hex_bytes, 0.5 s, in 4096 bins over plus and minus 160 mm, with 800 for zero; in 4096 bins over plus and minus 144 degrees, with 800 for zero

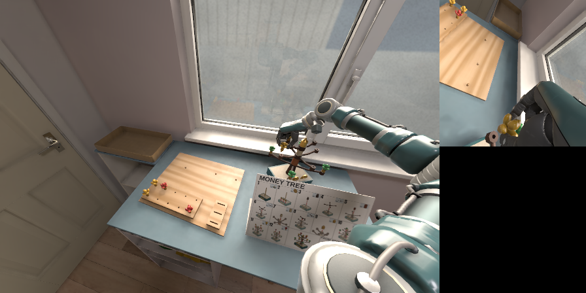R 293 433 523, 1 100 1, -83 0 55, 11, tips 15 27 124, 15 62 125, 6 45 63, -10 43 56, -22 42 51. Base. Head -30 40. Camera 1616, 0 64 76, 100 0 0

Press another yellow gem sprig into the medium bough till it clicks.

7B07C0854800800800FFF800800800800800800800800800800800800800800800800800800800800
